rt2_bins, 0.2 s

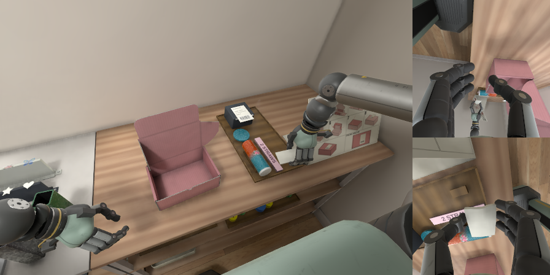R 429 -507 974, 1 1 -100, -98 22 0, 50, tips 0 -34 145, 23 33 147, 0 34 147, -23 35 146. L 365 153 1028, 5 -50 -86, 100 10 0, 26, tips 0 23 145, 23 -21 147, 0 -21 146, -23 -21 147. Base. Head -20 48. Camera 129 -27 1575, 63 -23 -75, -34 -94 0

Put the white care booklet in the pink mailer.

0 128 129 129 126 128 130 184 128 128 128 128 128 128 128 128 128 128 128 128 128 128 128 128 128 128 203 128 128 128 128 128 128 128 128 128 128 128 128 128 128 128 128 128
